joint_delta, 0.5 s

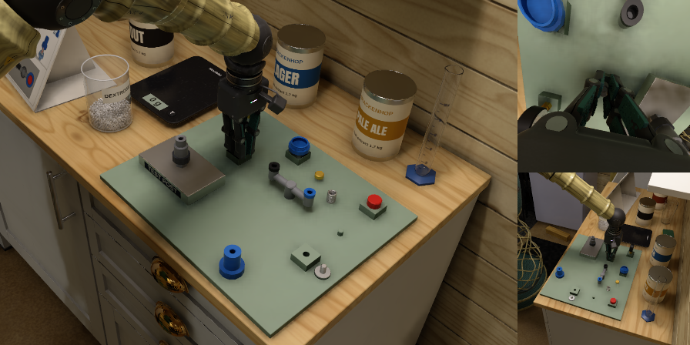R joints 133 19 11 84 -27 -52 -72, 852 -327 48, 0 1 -100, -99 13 0, 11. Torso joints 593. Camera 123 -903 827, 60 43 -68, 63 -77 6

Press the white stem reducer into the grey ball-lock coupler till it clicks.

R533503504513498478507489
